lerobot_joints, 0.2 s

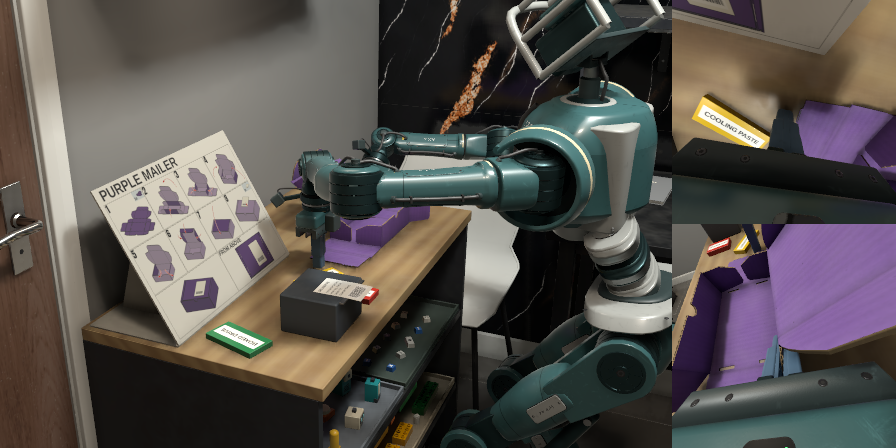R joints 62 28 -58 62 -68 76 -73, 558 -70 802, -10 81 -58, 99 9 -4, 3. L joints 92 43 -101 93 -89 81 -125, 494 217 792, -1 1 -100, 10 -100 -1, 0. Torso joints 271. Base. Camera -313 1514 1489, 47 -80 -37, -86 -51 -1
{"right_j1.pos": 61.6, "right_j2.pos": 27.5, "right_j3.pos": -58.5, "right_j4.pos": 62.1, "right_j5.pos": -68.0, "right_j6.pos": 75.6, "right_j7.pos": -73.1, "right_grip.pos": 2, "left_j1.pos": 91.7, "left_j2.pos": 43.4, "left_j3.pos": -100.6, "left_j4.pos": 92.9, "left_j5.pos": -89.0, "left_j6.pos": 81.3, "left_j7.pos": -125.2, "left_grip.pos": 0, "t1.pos": 270.6, "forward.pos": 0.0, "left.pos": 0.0, "turn_left.pos": 0.0}

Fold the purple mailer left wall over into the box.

{"right_j1.pos": 61.5, "right_j2.pos": 27.4, "right_j3.pos": -58.5, "right_j4.pos": 61.8, "right_j5.pos": -68.0, "right_j6.pos": 75.6, "right_j7.pos": -73.5, "right_grip.pos": 0, "left_j1.pos": 91.5, "left_j2.pos": 43.2, "left_j3.pos": -100.7, "left_j4.pos": 92.8, "left_j5.pos": -89.2, "left_j6.pos": 81.0, "left_j7.pos": -125.1, "left_grip.pos": 0, "t1.pos": 270.3, "forward.pos": 0.0, "left.pos": 0.0, "turn_left.pos": 0.0}
